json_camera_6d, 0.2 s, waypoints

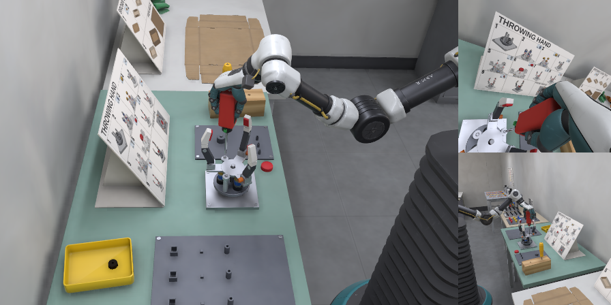R -6 -107 1250, -6 74 67, -89 -34 30, 36, tips 9 21 124, 21 70 125, 4 73 126, -14 73 122, -28 68 109. Base. Camera 1013, 6 -75 -66
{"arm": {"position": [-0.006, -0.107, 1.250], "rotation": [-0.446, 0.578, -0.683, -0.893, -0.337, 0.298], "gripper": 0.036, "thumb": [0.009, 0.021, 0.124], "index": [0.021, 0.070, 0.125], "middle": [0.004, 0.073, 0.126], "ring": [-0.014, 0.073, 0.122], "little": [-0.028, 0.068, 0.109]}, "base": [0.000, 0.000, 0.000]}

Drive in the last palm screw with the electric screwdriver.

{"arm": {"position": [-0.006, -0.102, 1.253], "rotation": [-0.446, 0.580, -0.682, -0.893, -0.339, 0.295], "gripper": 0.021, "thumb": [0.014, 0.061, 0.108], "index": [0.020, 0.047, 0.118], "middle": [0.004, 0.059, 0.122], "ring": [-0.012, 0.065, 0.120], "little": [-0.028, 0.067, 0.109]}, "base": [0.000, 0.000, 0.000]}
